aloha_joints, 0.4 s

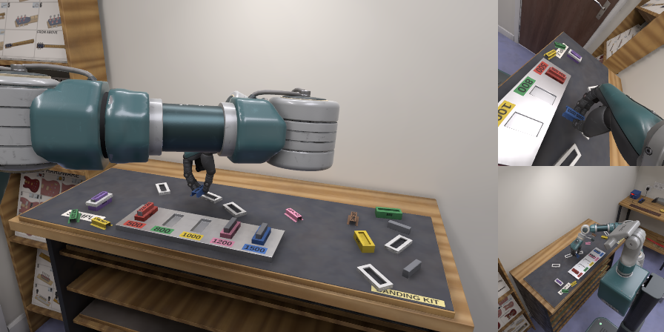R joints 81 61 -90 99 114 -59 -56, 505 -169 86, 1 1 -100, 11 99 1, 11, tips 15 32 125, 23 58 126, 7 58 126, -10 41 58, -21 40 52. Torso joints 711. Base. Camera -243 -544 456, 89 30 -36, 32 -95 1
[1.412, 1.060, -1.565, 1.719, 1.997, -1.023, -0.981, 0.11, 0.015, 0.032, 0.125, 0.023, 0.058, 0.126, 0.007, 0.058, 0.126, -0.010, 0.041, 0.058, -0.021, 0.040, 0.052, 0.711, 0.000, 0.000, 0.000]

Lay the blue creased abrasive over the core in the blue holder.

[1.406, 1.267, -1.572, 1.706, 2.119, -1.160, -1.263, 0.00, 0.016, 0.041, 0.123, 0.023, 0.053, 0.124, 0.006, 0.055, 0.123, -0.010, 0.041, 0.058, -0.021, 0.040, 0.052, 0.708, 0.000, 0.000, 0.000]
